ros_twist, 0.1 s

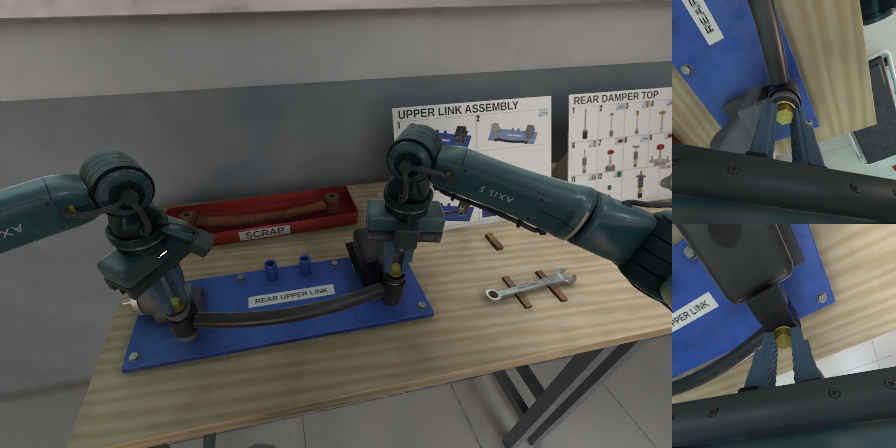R 482 -196 128, 0 0 -100, -24 -97 0, 16. L 480 164 128, 0 1 -100, -81 59 0, 16. Base. Head -11 39. Camera 114 -17 538, 76 -16 -63, -20 -98 0

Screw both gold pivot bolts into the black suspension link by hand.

right_twist: {linear: {x: -0.001, y: 0.000, z: 0.000}, angular: {x: -0.02, y: -0.06, z: -2.25}}
right_gripper: {position: 0.000}
left_twist: {linear: {x: 0.000, y: 0.000, z: 0.000}, angular: {x: -0.02, y: 0.02, z: -2.16}}
left_gripper: {position: 0.000}
cmd_vel: {linear: {x: 0.000, y: 0.000}, angular: {z: 0.00}}
head: {pan: 0.00, tilt: 0.00}
